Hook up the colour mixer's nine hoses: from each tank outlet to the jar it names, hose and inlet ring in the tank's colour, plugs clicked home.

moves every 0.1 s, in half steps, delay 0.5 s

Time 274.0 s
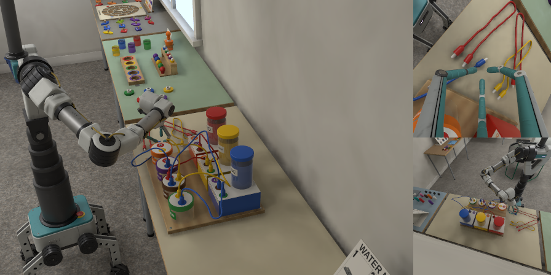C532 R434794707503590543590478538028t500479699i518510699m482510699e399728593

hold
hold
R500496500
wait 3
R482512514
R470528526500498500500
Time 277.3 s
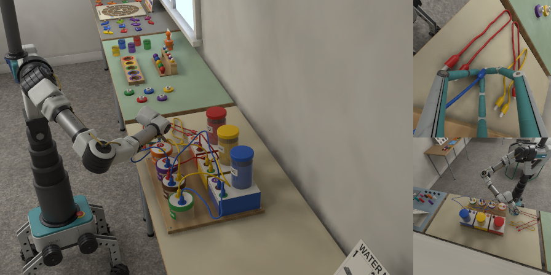C532 R431802715504581559589471535015t500486697i513507697m490506697e393734591

R498476501t500515494i480489491m519488491
R500450500t500517494i477487490m521487490
R501414497
R503388492t500512496i484491494m517489493
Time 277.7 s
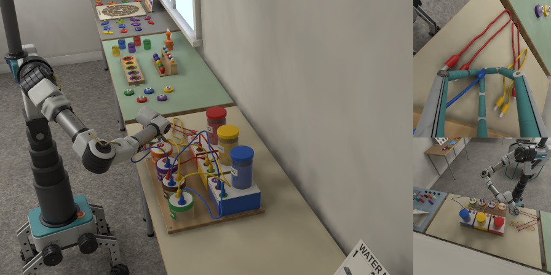C532 R431802715504581559589471535015t500486698i513507697m490506697e393734591

R507366486i485491494m517489492
R509356481
R513352475499506503500
R517350469499512507500
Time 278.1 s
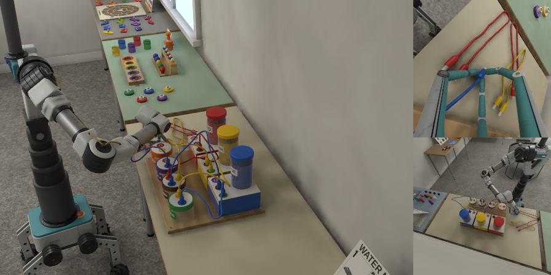C532 R431799715504581559589471535013t500487697i511507697m490506697e394733591

R523352462497522514500
R526356454497532519500
R533364443496548526500m516488492
R536374435496562532500
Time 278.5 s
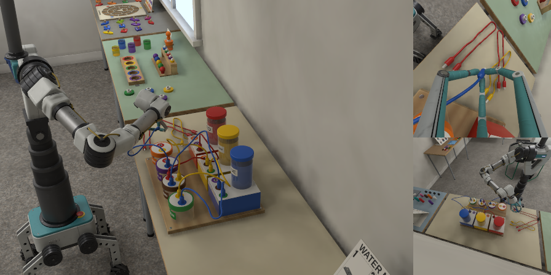C532 R432779713504581559589470535013t500487697i511507697m490506697e396725588

R541392431498574536500
R541414431499580539500
R540434429499584539500
R540448429498586538500
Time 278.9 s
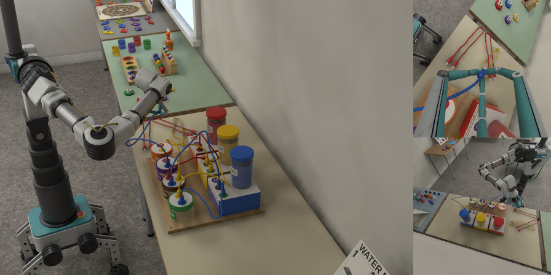C532 R436754706505582557594477524013t500487697i511507697m490506697e398715586

R539460427500588537500
R538468426503588533500t500514495i483489492m518487491
R539474421505588533500t500512496i485490493m516487492
R537480417506590530500
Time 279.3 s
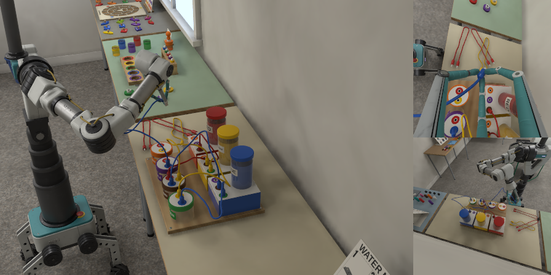C532 R444735695511585552599497485013t500487697i511507697m490506697e398707584

R536484416507590527500
R535488412509590527500
R533492408511590526500
R532494406513590525500
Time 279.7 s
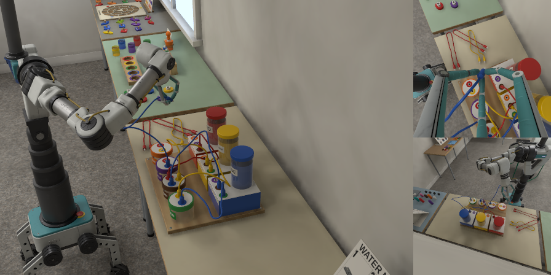C532 R452728682516587546577517439013t500487697i511507697m490506697e396702581

R530496405514590522500
R529496403515592520500
R525500405516592517500
R523502406518592516500
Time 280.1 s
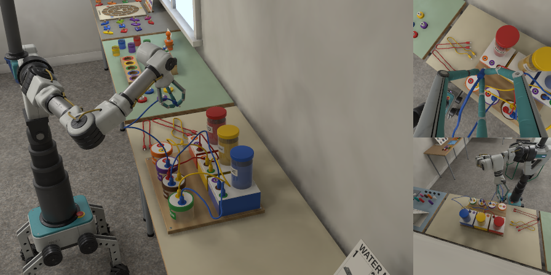C532 R459726666523589539532531410013t500486697i511506697m490505697e391697576

R520504407520590516500
R519506410521590513500e451466477
R517508415522590510500
R514512420524592510500
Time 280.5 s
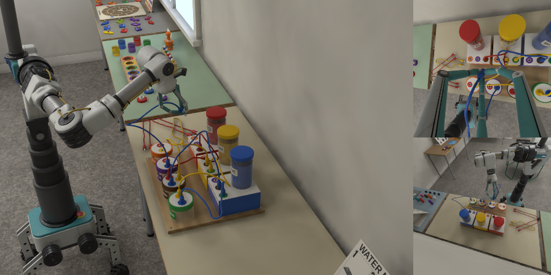C532 R465725652529590533484538409013t500486697i511506697m490505697e383692570

R513516427527590508500t499513496i485490494
R511518433528590506500t499513496
R508522440529590503500t499513496m516487492
R507526449531590502500t499513496
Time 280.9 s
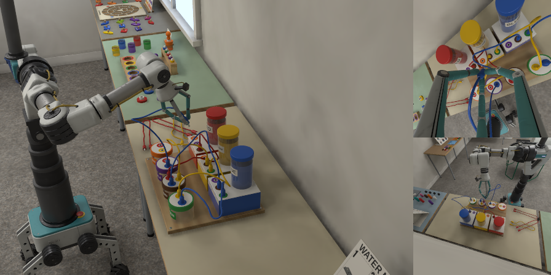C532 R470727632536590524432543441013t500486697i511506697m490505697e374685565

R505534459533590501500t500516495i481490492m519490492e473488492
R504542464534588499500e481492495
R505556470536588498500e483490496
R508570477535584496500i481489492m519489492e496496500
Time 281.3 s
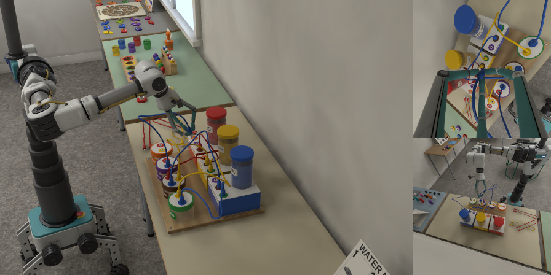C532 R474729619542589517411544492013t500486697i511506697m490505697e367680563

R522594491529566497500
R536614504518546497500
R556612516510524498500t500515495i481488492
R570596523
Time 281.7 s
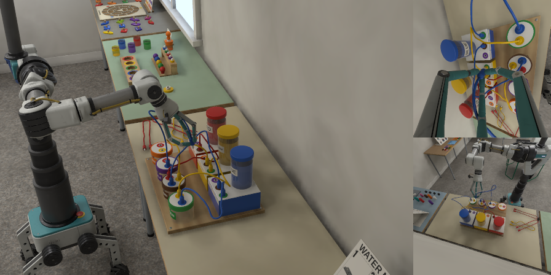C532 R475735610548587509420539546012t500487697i511507697m490506697e361677561

R570570523
R563552521
R546532516
R531520513
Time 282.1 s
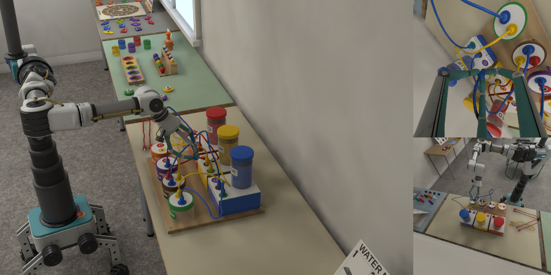C532 R479750607552585504448529580012t500487697i511507697m490506697e363678562

R518508508
R509502505
R503498503
hold
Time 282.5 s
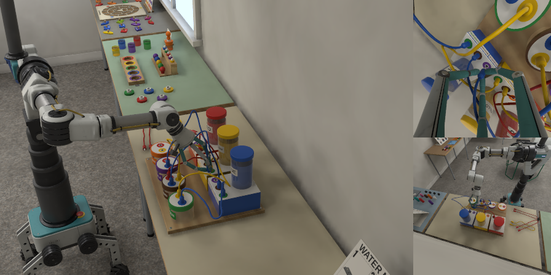C532 R491765610553585503451527583012t500487697i511507697m490507697e375688566

hold
hold
hold
R499500503500500506500
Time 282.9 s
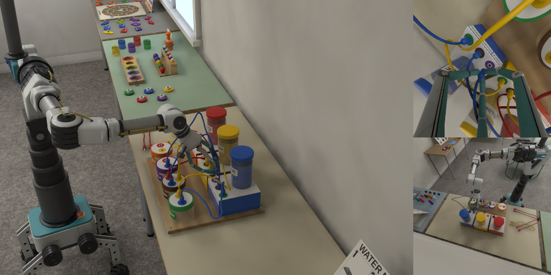C532 R496768611553585503451527583012t500487697i511507698m490507697e379692568

R501504502502500514500
R503506503503500523500
R503508503502500525500
R500508504501500519500
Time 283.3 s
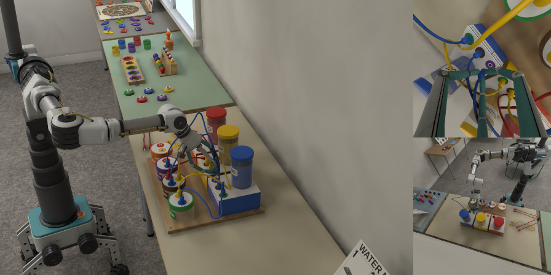C532 R497768612553585503451528583012t500487697i511507698m490507697e380693568

R498508505
R497508503
R496510502
R498510501
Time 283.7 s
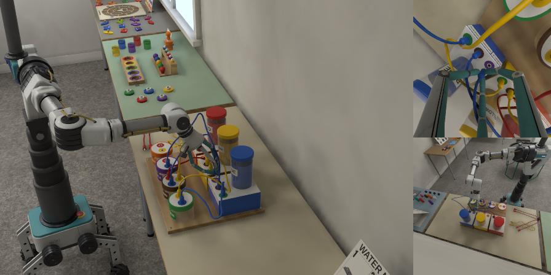C532 R497769612547588504450524583012t500487697i511507698m490507697e382695570

R498510501
R498510501
R496512502
R496512500
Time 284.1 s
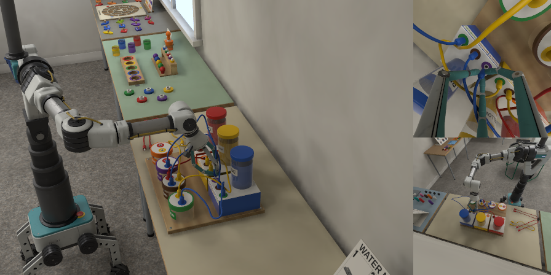C532 R496772612540592504448519583012t500487697i511507698m490507697e386698572

R496514500t500518494i477487490m523486490
R498516501t500521492i474485488m526484488
R498516501t500523491i471483486m529483486
R498518501
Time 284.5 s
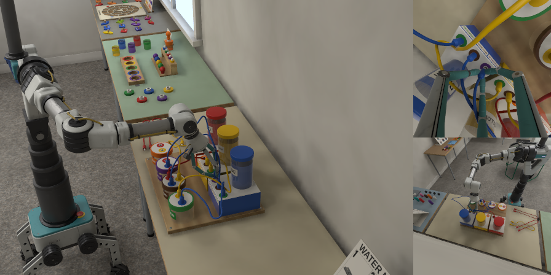C532 R497774612540592504448519583012t500487697i511507697m490507697e386699573

Rt500523491
hold
R498512501
hold
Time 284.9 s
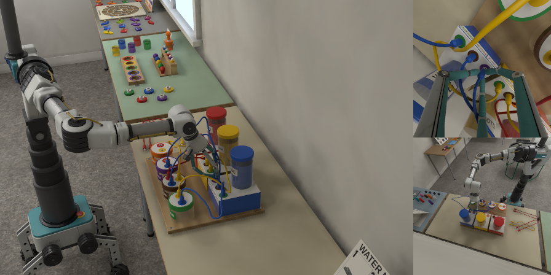C532 R496775612540591504448519583012t500487697i511507697m490506697e386699572

hold
R498504501500500500500m528483486
R498496501499500503500t500515495i480488492m519488492
R504486500498500520500t500502500i495497499m504497499
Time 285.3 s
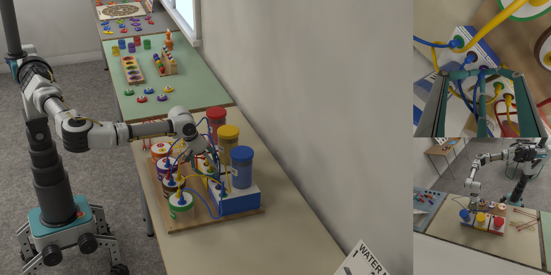C532 R496776612540592504448519583012t500488697i511507697m491506697e386699573

R511476500495500539500t500494502i505503502m494503502
R516468502494500554500t500493502i506503502m492503502
R513462505494500559500t500495502i505502502m494502502
R506468508496500547500i501500500m496501501
R499476509496500532500t500501501i497498500m501499501
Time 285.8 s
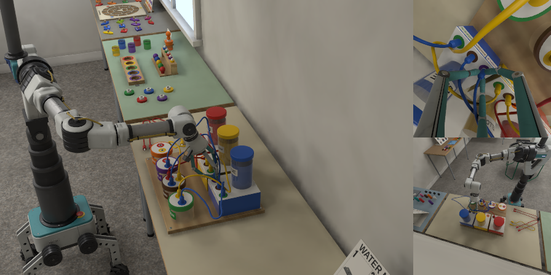C532 R496776612539592504448519583012t500487697i511507698m490507697e386699573

Rt500504498i495497498m504497498
R496492502t500512496i486492495m515491495
Rt500520493i477487490m523486490
Rt500519493i477487490m522487490
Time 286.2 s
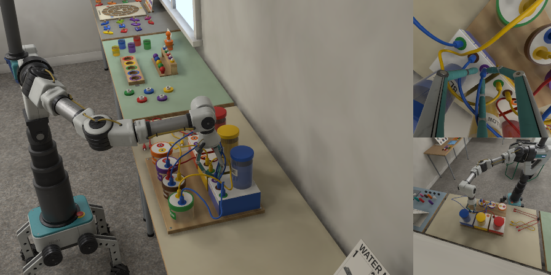C532 R497773611514599502445506583024t500481699i516510700m484510700e400706586

Rt500495502i506503503m496502502
Rt500501500i498499500m503498499
hold
Ri496498499m505496498
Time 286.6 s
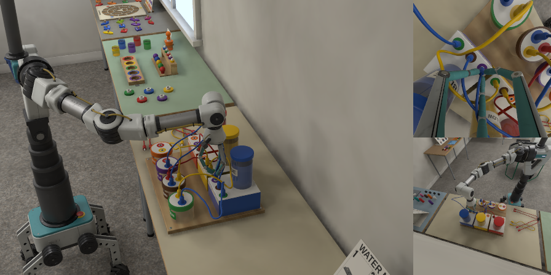C532 R497770612500600500444500583005t500489697i507504696m493505697e408705595

R496502502
R496508500
R497518497t500503500m505497499
R497528497
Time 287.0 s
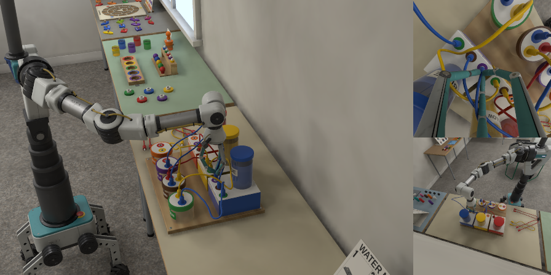C532 R497770612500600500444500583004t500489698i505503697m493505697e408705595

R497534497
R497538497
R496540495
R498538494t500504499i496497499
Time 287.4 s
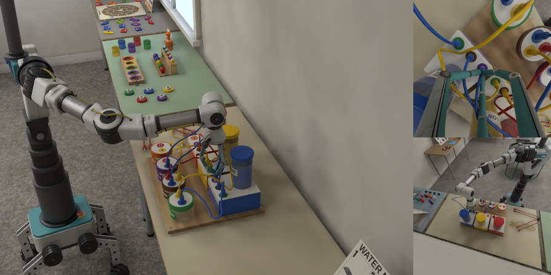C532 R497771612501600500444500583003t500490698i505503697m493504697e408705595

hold
hold
hold
R496536495
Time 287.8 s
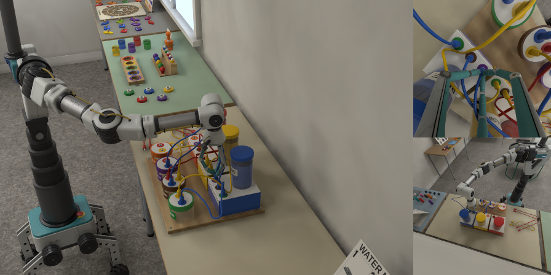C532 R497772612502600501444500583006t500489698i506504697m492506698e408706595

R496540495
R498542494
R498546494
hold
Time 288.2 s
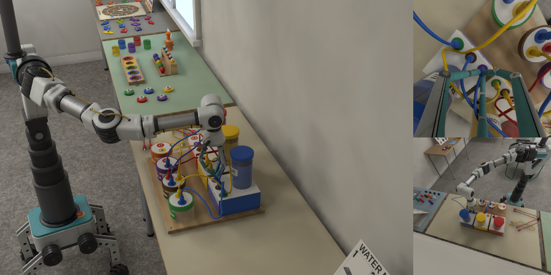C532 R497773612502600501444500583007t500489698i506504696m492506697e408706595

hold
hold
R499520498
R498498501
R498494501t500501500i500499501m503496500
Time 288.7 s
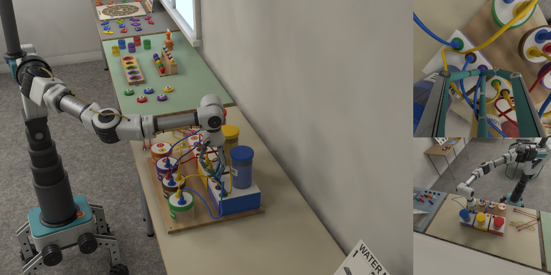C532 R497773612502600501444500583007t500488698i506504696m492507697e408706595

Rt500496501i507503502m496500501
Rt500492501i511505502m491503501
Rt500491501i511505502m490503501
Rt500493501m491503501
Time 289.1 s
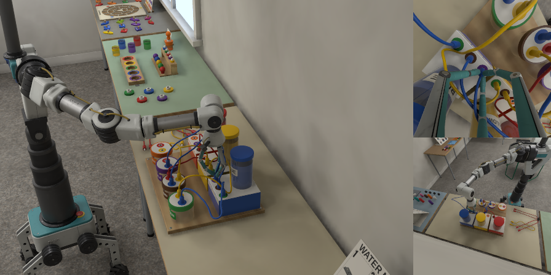C532 R497773612502600501444500583007t500488698i506504696m492507697e408706595

Rt500495501m493502501
hold
R497496503
hold
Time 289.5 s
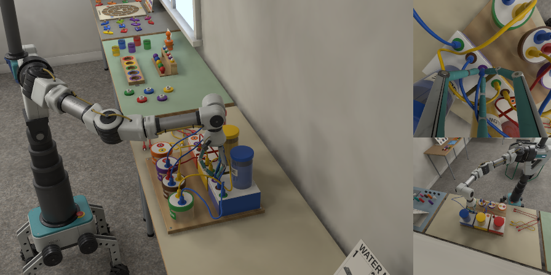C532 R497773611500600500444500583020t500483699i514508699m487509699e408706595

R497494503
R497484503t500500499
R497472503t500501500m500499500
R497474503t500507498i493496498m507496498
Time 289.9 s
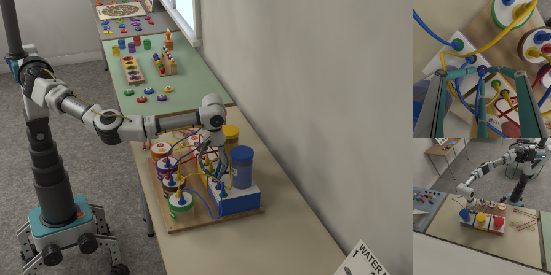C532 R497773612500600500444500583031t500477700i518510699m480511700e408706594

R497484503t500513497i485491495m516491495
R497498503t500519493i476486490m523486490
R497506503t500515495i483490493m517490493
R496506502t500493503i508505505m493504504
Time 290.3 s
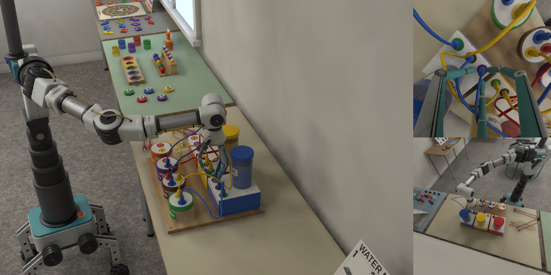C532 R497771612500600500444500583031t500478699i518510699m480511700e408706595

R496504502t500499501i500500502m501499501
Rt500508498i490495497m511493496
Rt500518494i478488490m522487490
hold
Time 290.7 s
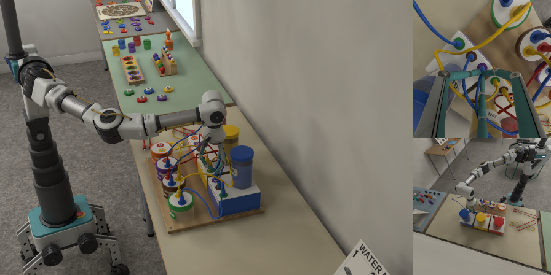C532 R497769612500600500444500583002t500490696i504502694m494504695e408705595

R496498500t500515495i480489491
R496504500m519489491
R497510499t500514496i482489492m517490493
R497520497t500508498i489493496m510494497
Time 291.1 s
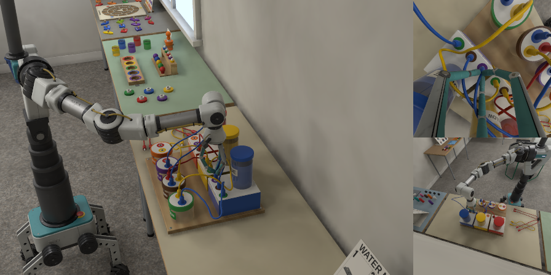C532 R497770612500600500444500583002t500490697i505503697m494503696e408705595

R497530497t500502500i495497499m503497500
R496538495i496497499m503498500
R498542494
R498544494
